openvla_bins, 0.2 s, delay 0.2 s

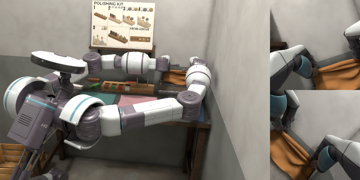R 426 -141 1830, 21 50 84, 0 -86 51, 0, tips 21 40 153, 30 58 153, 7 57 153. L 241 -156 1851, 24 49 84, 3 86 -51, 0, tips 21 -49 153, 30 -65 155, 5 -65 153. Base. Camera 1582, 3 -90 -43

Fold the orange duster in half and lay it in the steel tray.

127 137 124 126 128 129 0 128 128 128 128 128 128 128 128 128 127 138 121 126 128 128 0 128 128 128 128 128 128 128 128 128 128 128 128
